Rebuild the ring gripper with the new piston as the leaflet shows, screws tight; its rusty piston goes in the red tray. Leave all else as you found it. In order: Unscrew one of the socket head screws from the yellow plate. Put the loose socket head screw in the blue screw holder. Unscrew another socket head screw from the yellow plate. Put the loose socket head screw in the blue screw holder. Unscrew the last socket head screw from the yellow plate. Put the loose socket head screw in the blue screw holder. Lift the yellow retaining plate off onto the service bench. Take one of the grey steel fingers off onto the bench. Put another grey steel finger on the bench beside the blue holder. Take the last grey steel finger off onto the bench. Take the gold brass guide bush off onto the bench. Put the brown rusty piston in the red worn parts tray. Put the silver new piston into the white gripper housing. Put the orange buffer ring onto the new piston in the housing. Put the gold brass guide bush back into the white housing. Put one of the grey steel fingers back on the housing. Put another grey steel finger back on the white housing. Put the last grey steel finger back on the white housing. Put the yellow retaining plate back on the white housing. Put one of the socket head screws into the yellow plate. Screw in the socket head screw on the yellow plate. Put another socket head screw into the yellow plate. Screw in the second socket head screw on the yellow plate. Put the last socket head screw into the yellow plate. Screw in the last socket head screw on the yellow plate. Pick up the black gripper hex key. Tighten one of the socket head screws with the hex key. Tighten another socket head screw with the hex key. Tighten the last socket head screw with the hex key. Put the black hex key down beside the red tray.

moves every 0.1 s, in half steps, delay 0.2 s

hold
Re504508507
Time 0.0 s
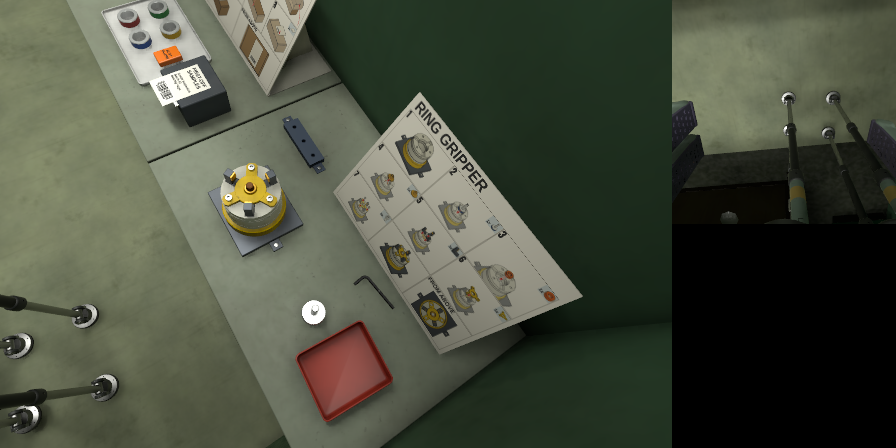C568 R368638339500600500542500409120e283607340

Re511524519
hold
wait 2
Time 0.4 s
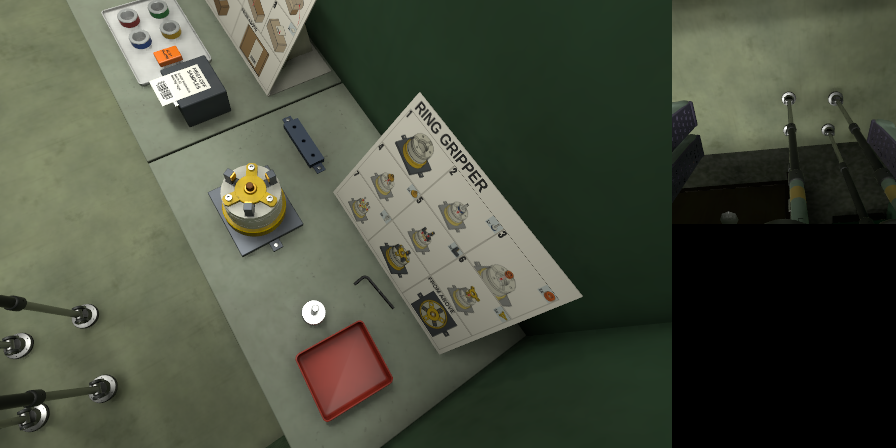C568 R368638339500600500542500409120e284611342

hold
B504497500
B513492500
B523486500
B532480500
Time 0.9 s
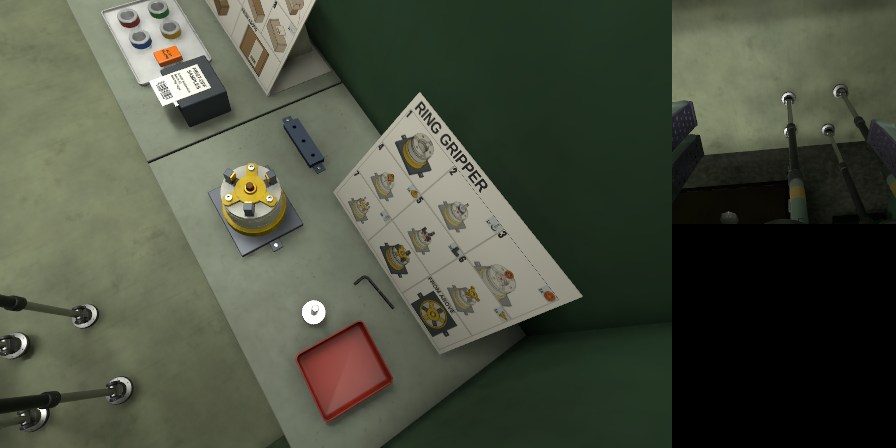C568 R368637339500600500542500409120e286611342

B540475500
B547471500
B551468500
B555466500
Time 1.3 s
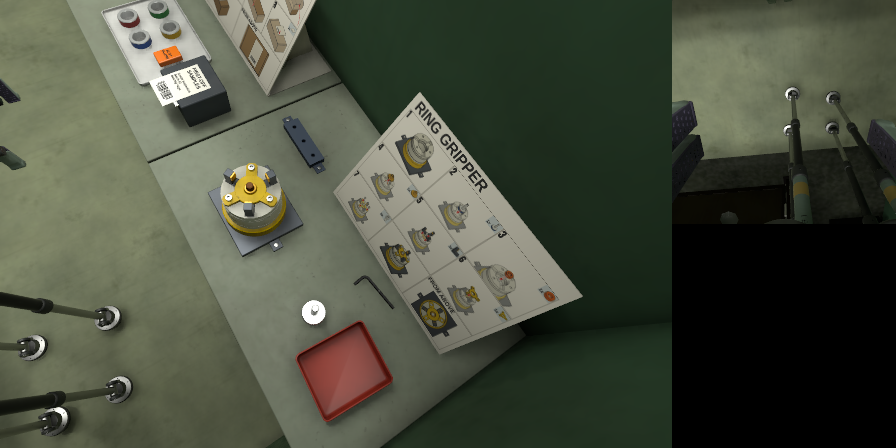C568 R386637337500600500542500409120e306611340

B556465500
B556465500
B553467500
B549470500
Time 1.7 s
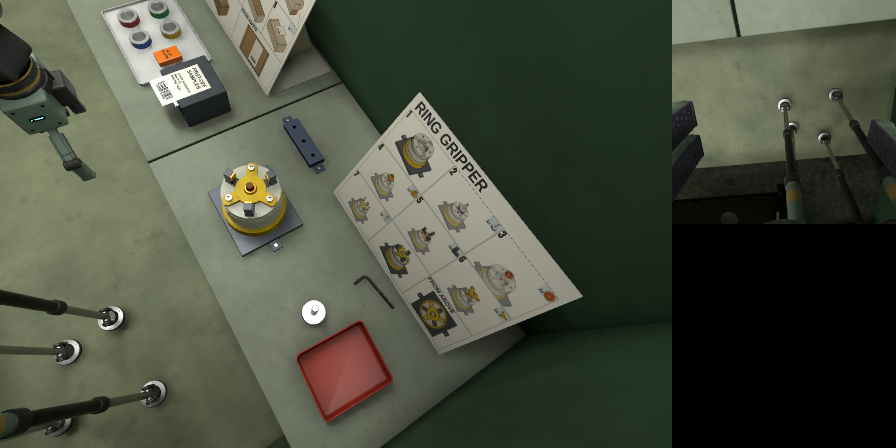C568 R414638334500600500542500409120e334610336

B543473501
B537477501
B529482500
B520488499
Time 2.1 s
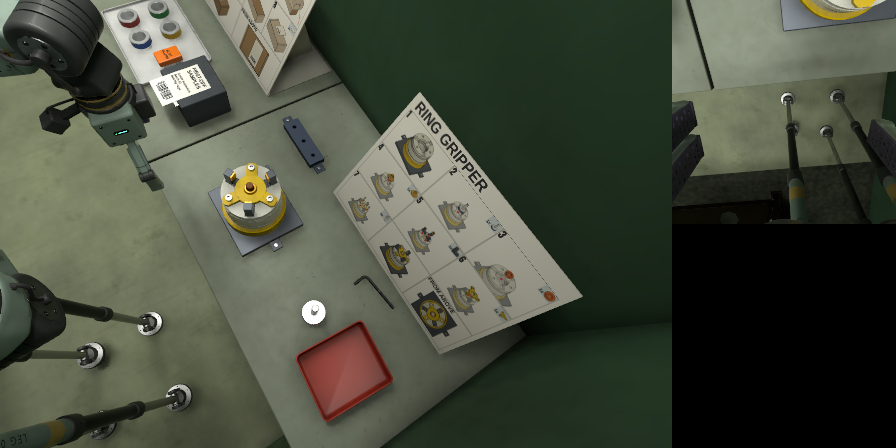C568 R438638331500600500542500409120e357610333

B510494500
hold
hold
hold
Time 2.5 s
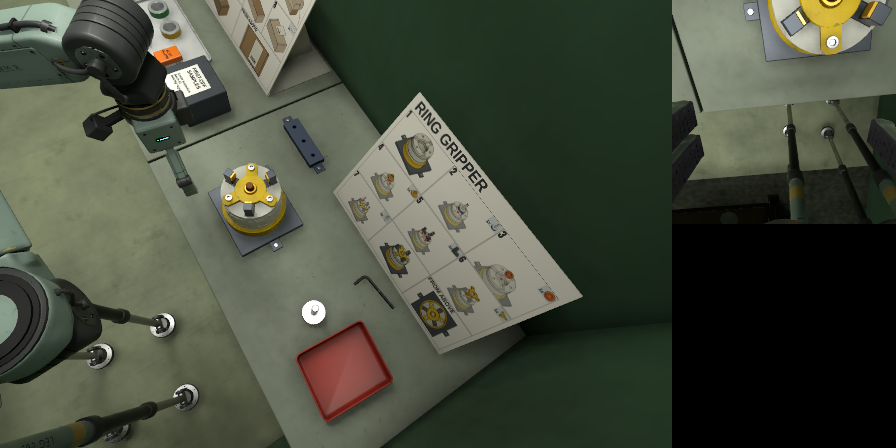C568 R447638330499600500542500409120e363610333

hold
hold
hold
R508502498500548500460e504492500
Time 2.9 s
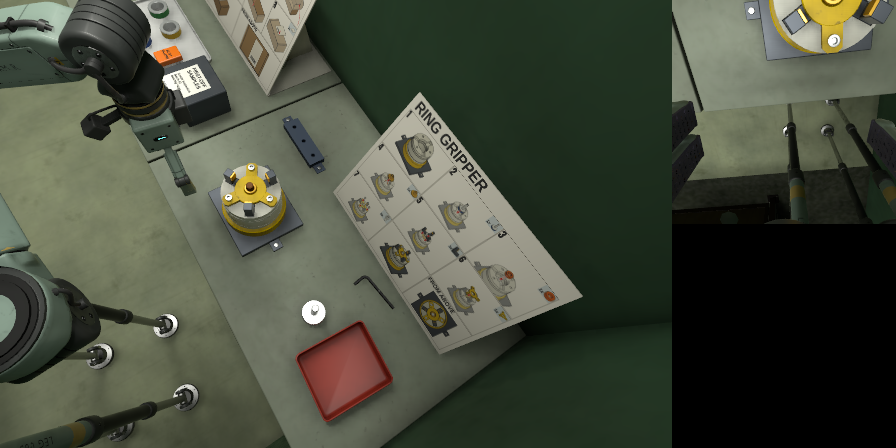C568 R447638330500600500542500409120e363610333

R518506494500598500460e512494505
R522508494500618500460e518498510
R522506494500618500460e518498510
R521506492500618500460e517496509
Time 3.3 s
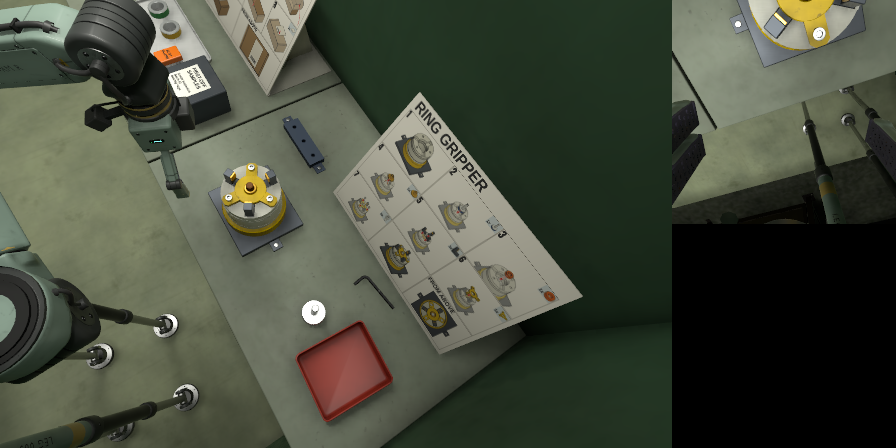C568 R449638329500600500497500400113e365610334

R521506492502618499460e520508514
R520506495502618499460e519506512
R520506495500616500460e516496507
R519506493500618500460e521498508
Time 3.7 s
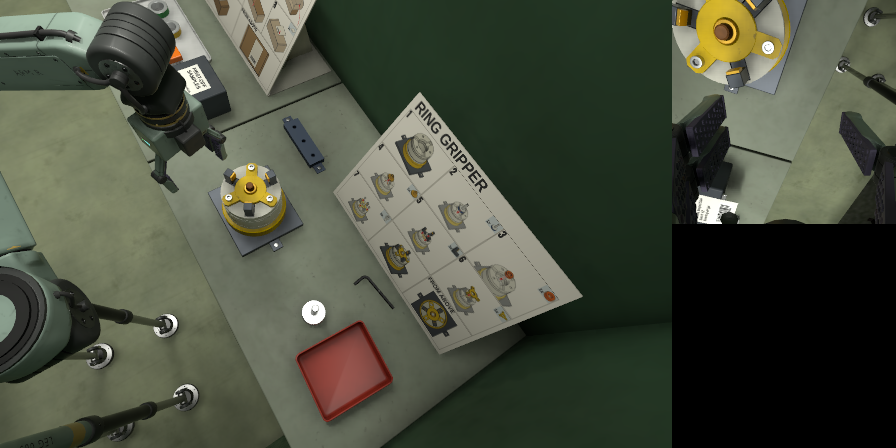C568 R454640328500600500421500438077e370610336

R521506492500616500460e523510515
R522508494500620500467e521508513
R522506494500620500500e518498508
R519506493500620500500e518498508
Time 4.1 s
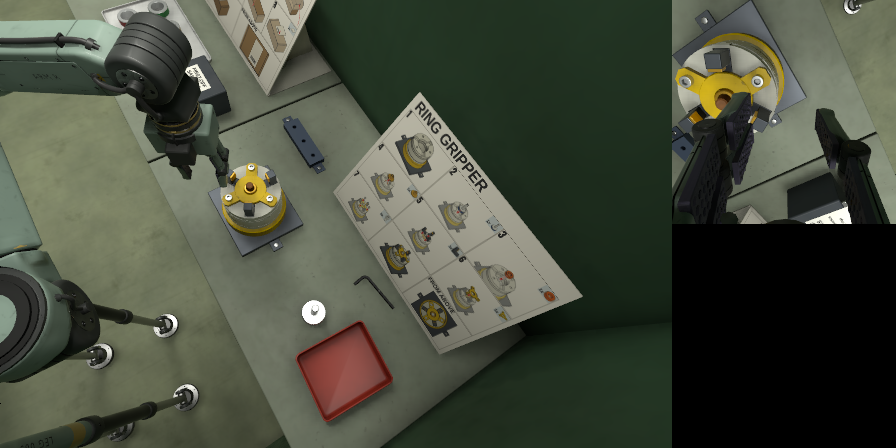C568 R458641326500600500402500520041e375611339

R519506493500618500500e523510515
R520508495499616498500e527522519
R520506495499606498500e525516515
R511502496500566500500e517508509
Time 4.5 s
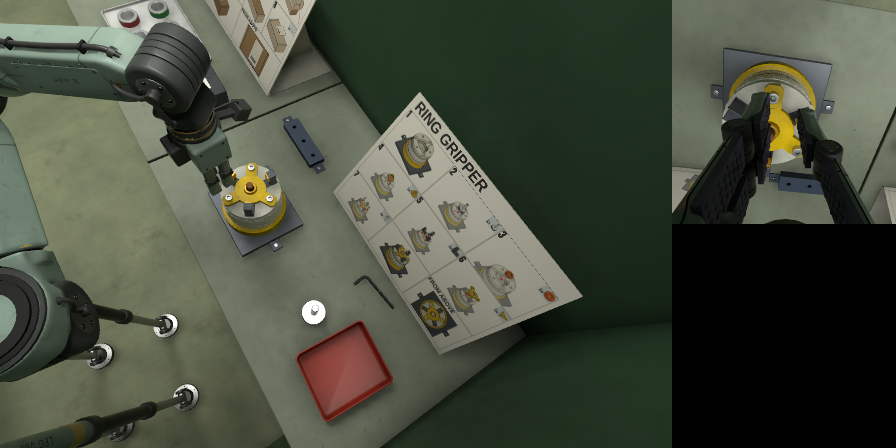C568 R462642325500600500454500589021e380613342

R503500498502522499500e505502501
hold
R500500500500500500500
R500504500
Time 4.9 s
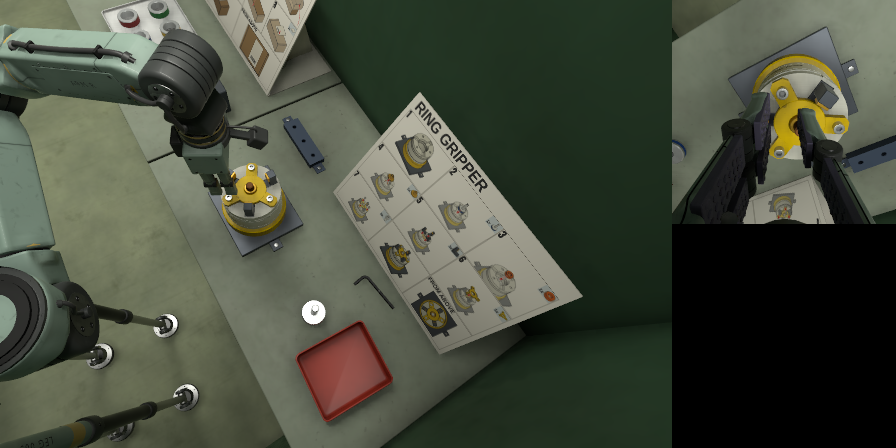C568 R465643324500600500493500600021e382614343

R499522498
R496540498
R496548498e489522504
R499546498e490518503
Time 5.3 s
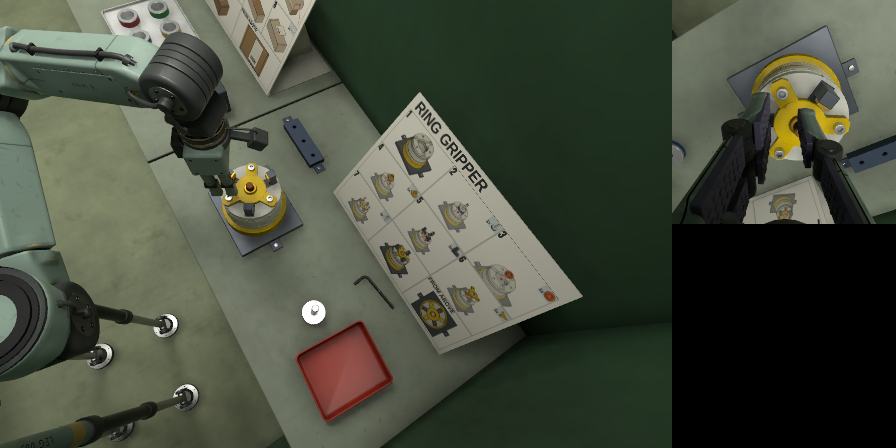C568 R464646324500600500493500600021e381617344

R499542498e493520504
R500536500e495518503
R500520500
hold
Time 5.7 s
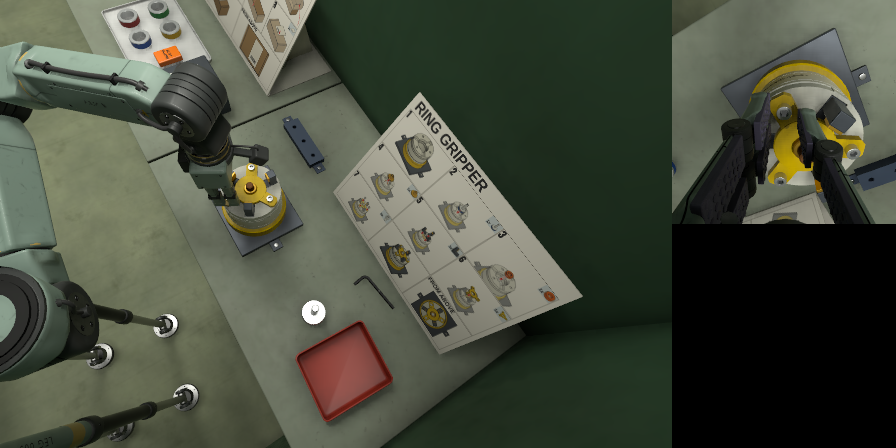C568 R464656324500600500493500600021e380621344

hold
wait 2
R500500500500500500479
hold
hold
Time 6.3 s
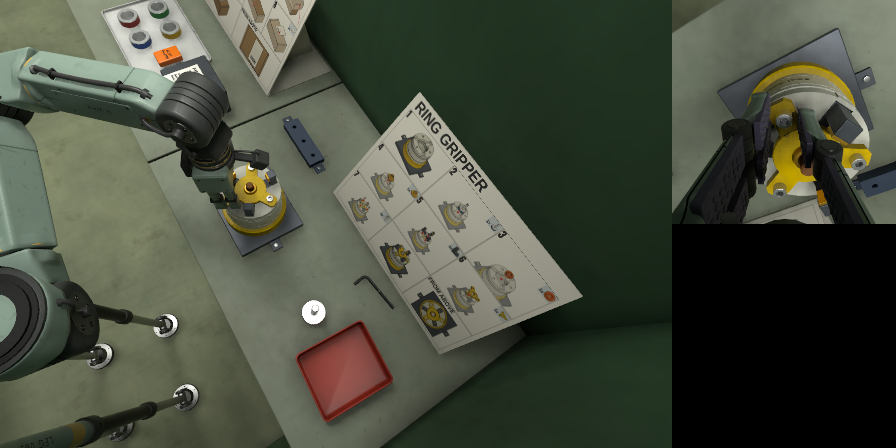C568 R464658324500600500493500600021e379621344

hold
hold
hold
hold
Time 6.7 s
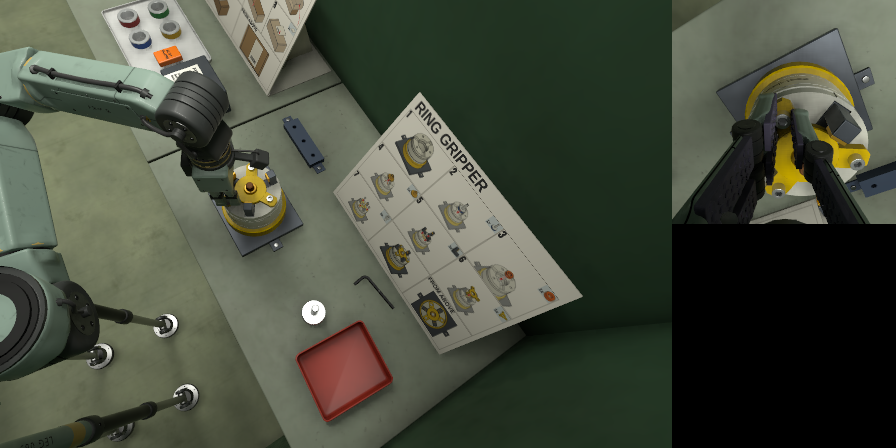C568 R464658324500600500493500600011e379621344

hold
R501500497500474500500
R501500497500430500500e486464485
R501500497500398500500e480444474
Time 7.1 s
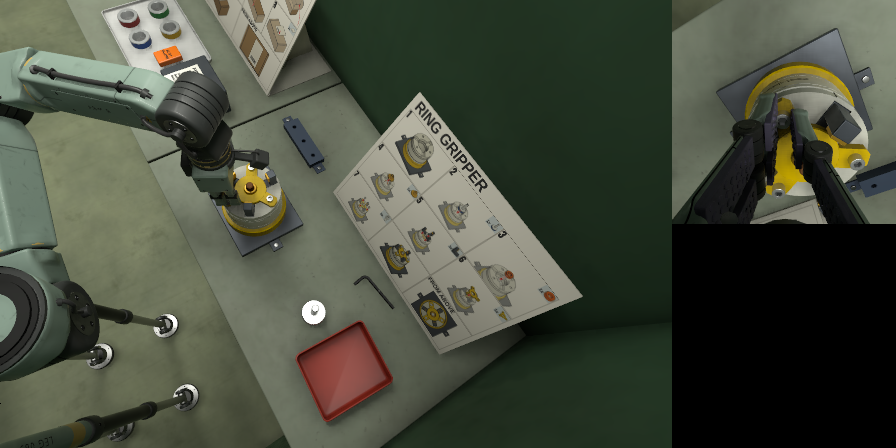C568 R464658324500600500491500600010e379620344

R502500499500388500500e483440471
R502500499500388500500e487458478
R502500499499382498500e491474484
R502500499500384500500e498492497
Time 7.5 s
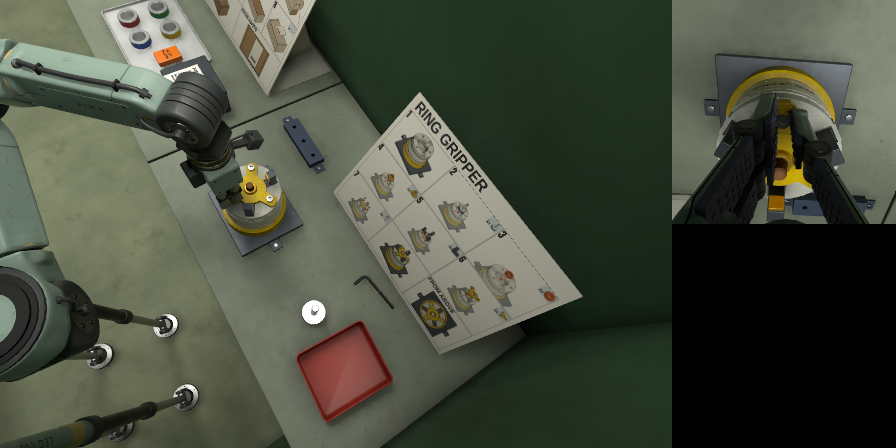C568 R464658324500600500427500568010e376609339

R502500499500384500500e502504503
R503500501500386500500e500500500
R503500501500386500500e499496498
R503500501500386500500e501502502
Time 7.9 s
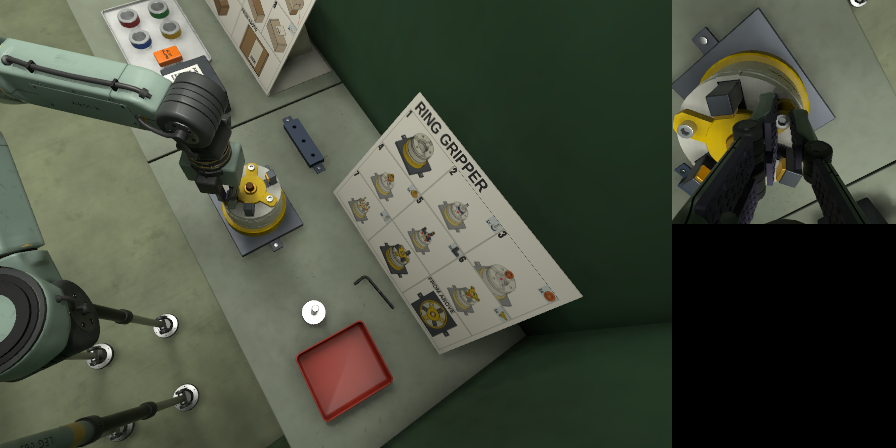C568 R464658324500600500401500488010e376608338

R503500501500384500500e498500501
R501500502500384500500e499496498
R501500502500384500500e500500500
R501500502500386500500e501504502
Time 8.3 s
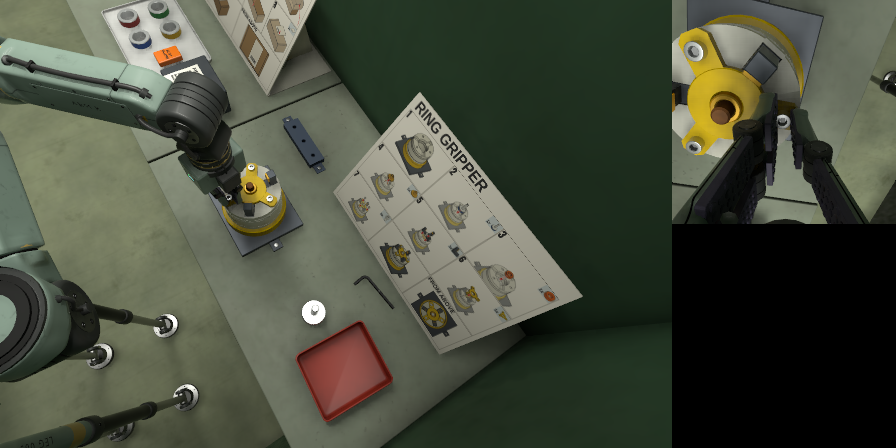C568 R464657323500600500444500417010e376608338

R501500502500386500500e499498498
R501500502500386500500e500500500
R499500503500386500500e503510505
R499500503500386500500e503510505
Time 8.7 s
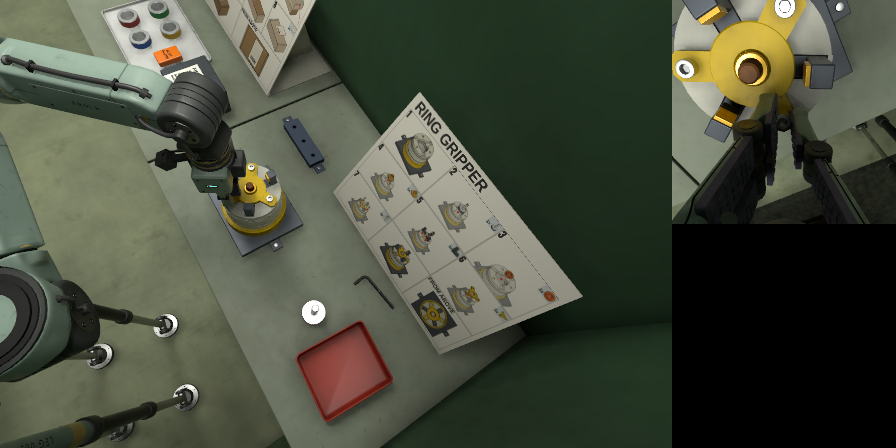C568 R464657323500600500525500403010e376608338

R499500503500386500500e499498498
R499500503500384500500e499498498
R498500501500384500500e501504502
R498500501500384500500e500500500
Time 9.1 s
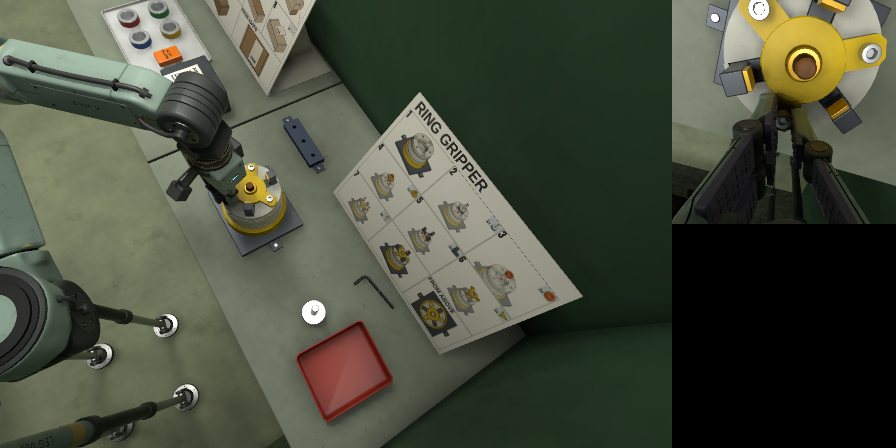C568 R464657324500600500589500454010e376608338

R498500501500388500500e499498498
R498500501500384500500e500502500
R498498501498386501500e500500500
R497500499498410501500e502508503
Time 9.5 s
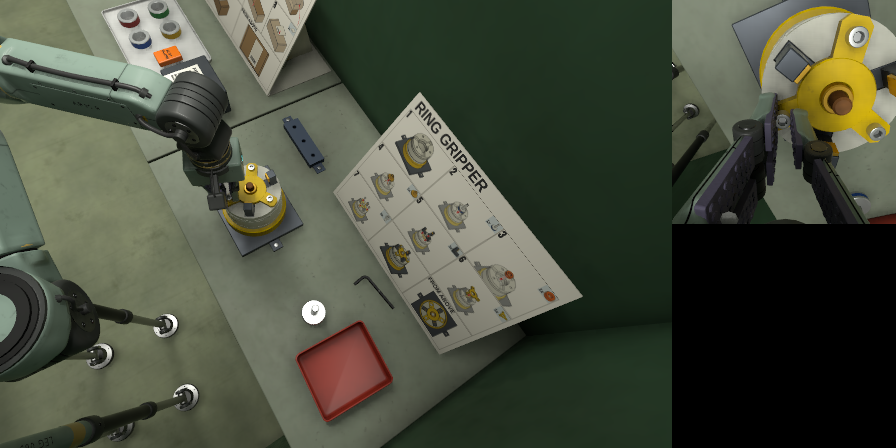C568 R464657324500600500593500538010e376609338

R499500498500456500500
hold
hold
R499500498500502500510
